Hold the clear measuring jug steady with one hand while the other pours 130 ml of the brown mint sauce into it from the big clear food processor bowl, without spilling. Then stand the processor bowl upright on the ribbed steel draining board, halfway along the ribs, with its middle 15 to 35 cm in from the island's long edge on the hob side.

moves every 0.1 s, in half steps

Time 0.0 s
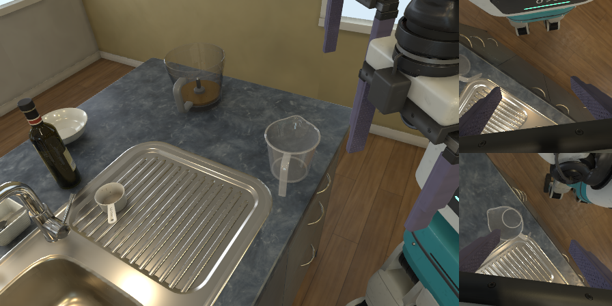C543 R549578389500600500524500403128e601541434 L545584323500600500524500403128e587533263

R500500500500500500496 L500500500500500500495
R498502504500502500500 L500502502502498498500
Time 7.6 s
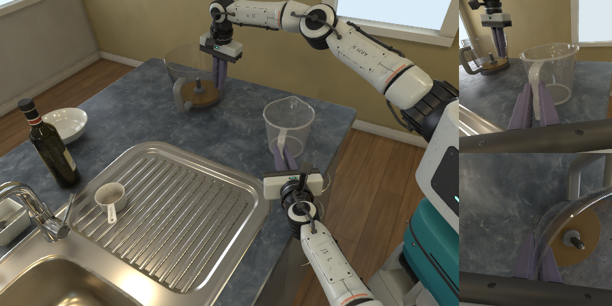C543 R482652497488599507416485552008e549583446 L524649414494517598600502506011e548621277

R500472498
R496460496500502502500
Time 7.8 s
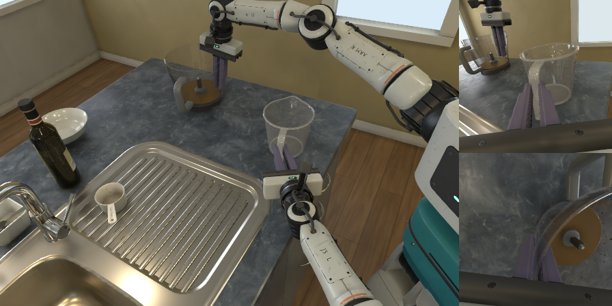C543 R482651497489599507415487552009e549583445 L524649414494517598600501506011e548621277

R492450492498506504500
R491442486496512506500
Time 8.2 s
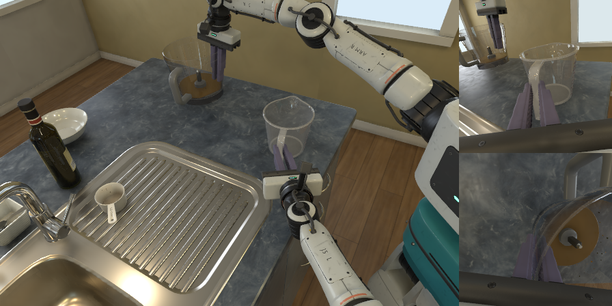C543 R481641493489599503420489560009e546580443 L524649414494517598600502506011e548621277

R484456461488526505500
R482460457486530507500
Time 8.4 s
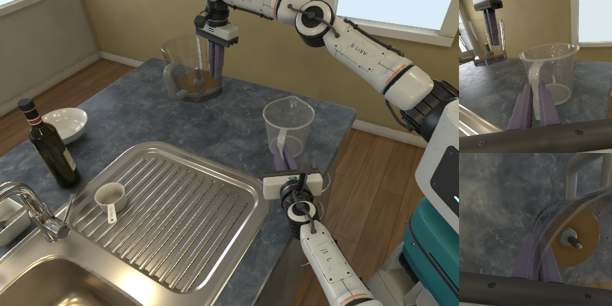C543 R480636488489599499427492568009e545579441 L524649414494517598600501506011e548621277

R480462455486532507500
R480462453486532507500
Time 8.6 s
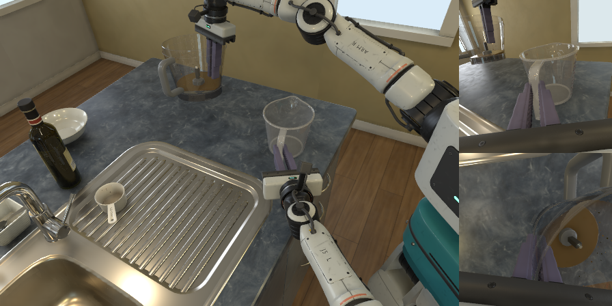C543 R479634484487599495434495575009e546577441 L524649414494517598600501506011e548621277

R480462453486532507500
R482462455486532507500
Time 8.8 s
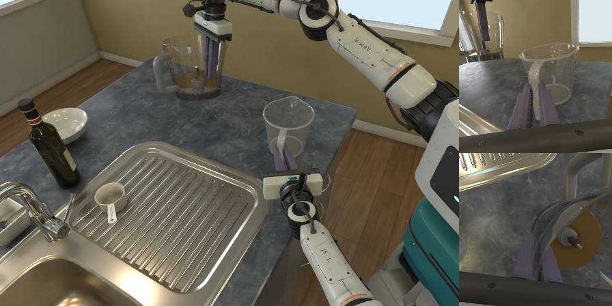C543 R476630477485598489447501585009e547574441 L524649414494517598600501506011e548622277

R482460455486532507500
R482460453486532505500
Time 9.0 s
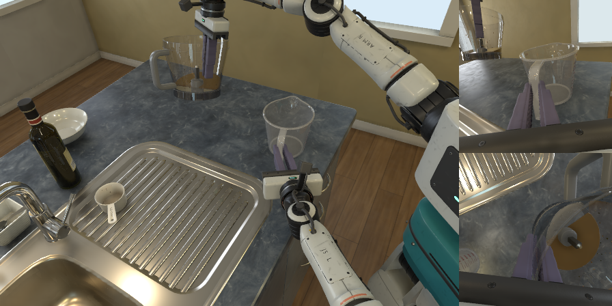C543 R475626472482597485458506590009e549572441 L524649414494517598600501506011e548622277

R482462453486530505500
R482462453486530505500
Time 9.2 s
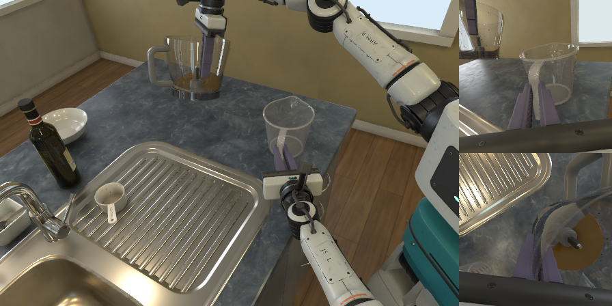C543 R473623467479596481469512594009e551569441 L524649414494517598600501506011e548622277

R482462453486532507500
R482462453486532505500
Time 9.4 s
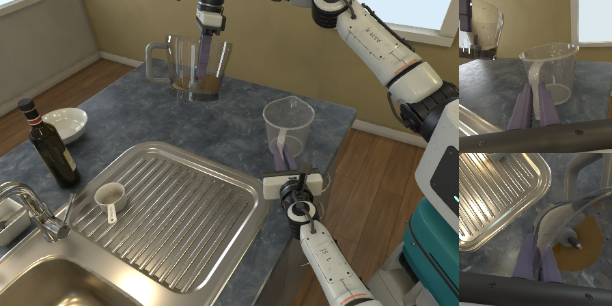C543 R471620461475594477481519596009e554567442 L524649414494517598600501506011e548621277

R484462453486532505500
R484462453488532505500
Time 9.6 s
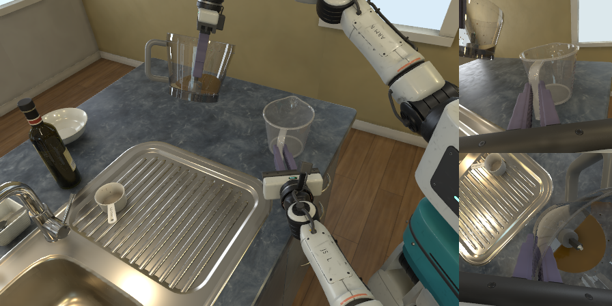C543 R469616456471592474493525597009e557565443 L524649414494517598600501506011e548622277

R486462451488532505500
R492464448486530505500
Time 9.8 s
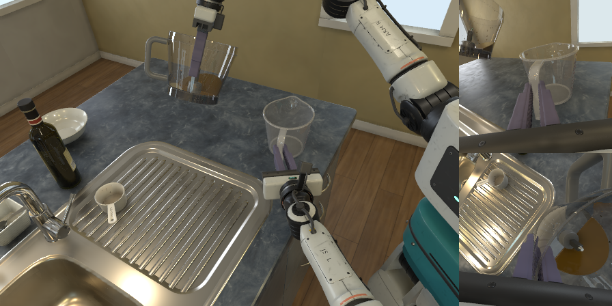C543 R468613451467590473505531595008e560563443 L524649414494517598600502506011e548622277

R503470440486530503500
R513476435486532503500
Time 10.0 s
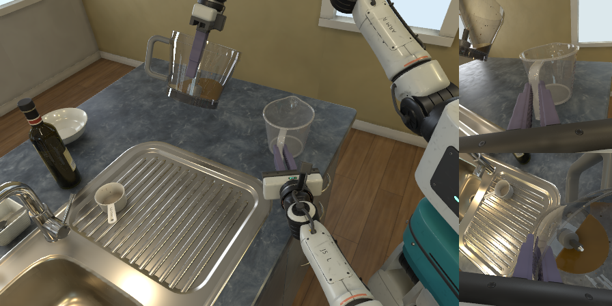C543 R467610444462588471516537592008e565560444 L524649414494517598600501506011e548622277

R525480427486532503500
R536482419486530503500
